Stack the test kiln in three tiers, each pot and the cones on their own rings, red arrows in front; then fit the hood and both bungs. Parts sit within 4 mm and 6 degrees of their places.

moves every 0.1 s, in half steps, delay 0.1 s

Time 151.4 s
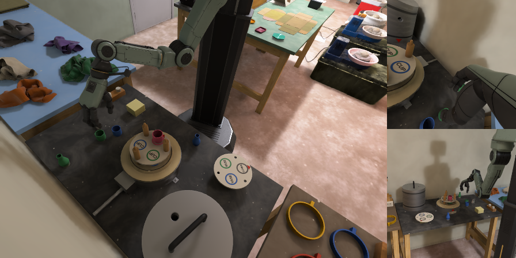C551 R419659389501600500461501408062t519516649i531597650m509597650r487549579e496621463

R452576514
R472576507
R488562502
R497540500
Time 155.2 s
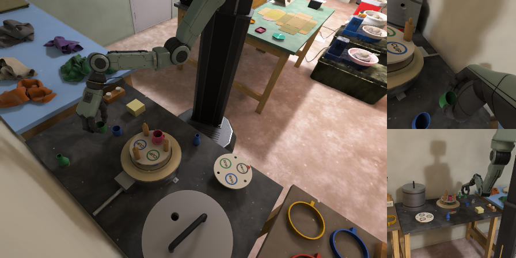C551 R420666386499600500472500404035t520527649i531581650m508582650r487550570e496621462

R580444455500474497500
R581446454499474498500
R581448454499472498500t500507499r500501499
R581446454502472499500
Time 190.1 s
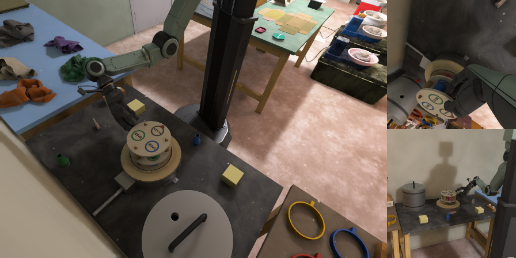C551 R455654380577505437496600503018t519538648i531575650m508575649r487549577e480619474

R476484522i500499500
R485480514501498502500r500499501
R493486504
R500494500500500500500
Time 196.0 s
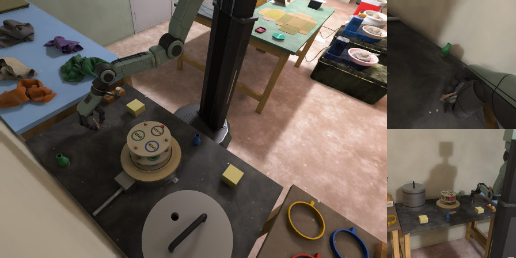C551 R399694409500600500426500433028t520533648i530580650m508580649r487548580e487626484

R500506500t500504500
Rt500505500i500496500m500496500
Ri500496500m500496500
Rt500504500i500496500m500496500
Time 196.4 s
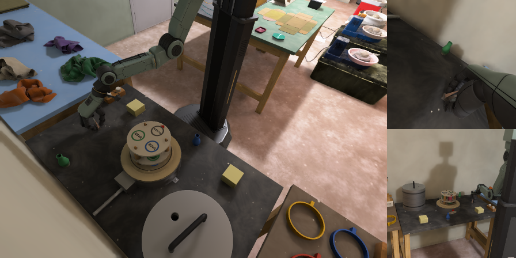C551 R399695409500600500426500433019t520538649i530576650m508575650r487548580e487626484

Rt500504500i500496500m500496500
Rt500504500i500496500m500495500
Rt500501500i500501500m499500500
Rt500504498i500499499m500499499r500500499
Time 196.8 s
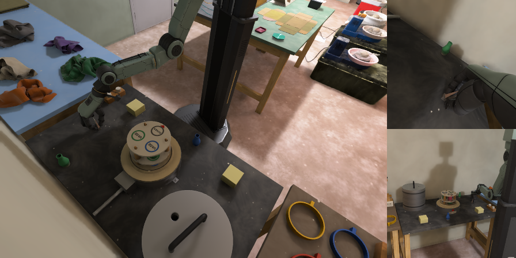C551 R399695409500600500426500433013t520540649i531572650m508571650r487548580e487626484

Rt500508497i500498499m500498498r500500496
Ri500497499
Ri499497499m500497499r500500496
R500496500r500500497
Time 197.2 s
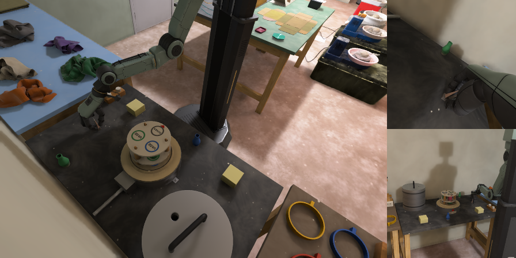C551 R399695409500600500426500433012t520542648i531573650m508572649r487548576e487626484

R502482499r500500497
R503462498r500501497
R509438495r500501497
R518420491
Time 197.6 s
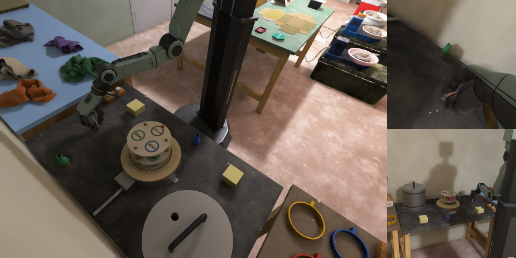C551 R400689409500600500426500433012t520542648i530572649m508572650r487549572e488627484

R534412486500498500500r500501497
R549414480502496499500
R562426471501496497500
R572436465501496497500r499502499
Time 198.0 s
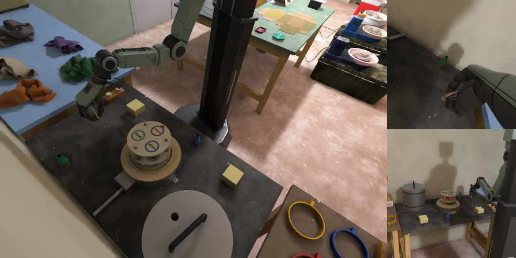C551 R409670405499600500427499432012t520542648i530572649m508572650r487550569e493628484

R580444463502494499500
R582450462500494500500
R585452462499496498500
R585452462501496497500
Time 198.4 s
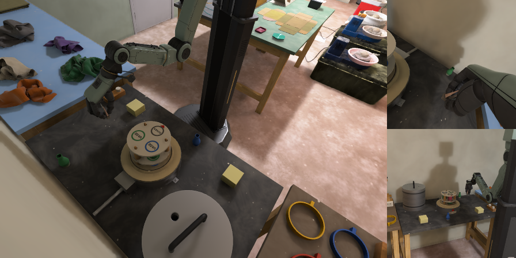C551 R426658397499600500430499429012t520542648i530572649m508572650r486552568e499630482

R584452461502494499500
R584450458502494499500
R585450460499494498500
R585452462499494498500
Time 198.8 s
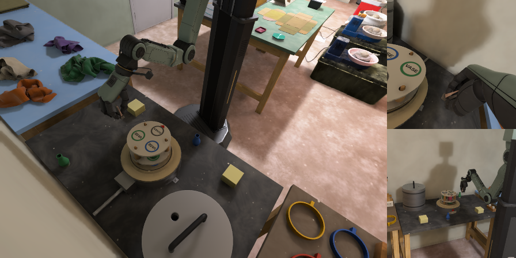C551 R445647388499600500432499426012t520542648i530572649m508572650r486552568e504629478

R585452462502494499500
R582450462502496499500
R582452462501496497500
R580456463499494498500
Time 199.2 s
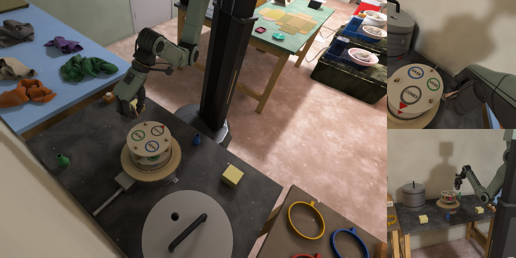C551 R464636380499600500435499424012t520542648i530572649m508572650r486552568e508627470

R569472467500494500500
R555490476
R541518482501498497500t501505499m499496498
R527538486
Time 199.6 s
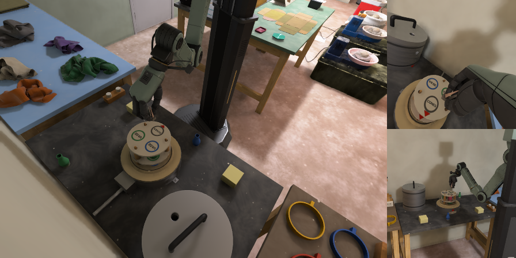C551 R479632373499600500437500422012t520542648i530572649m508572650r486552568e512626466

R513542494
R504534500
R500518500
R500504500
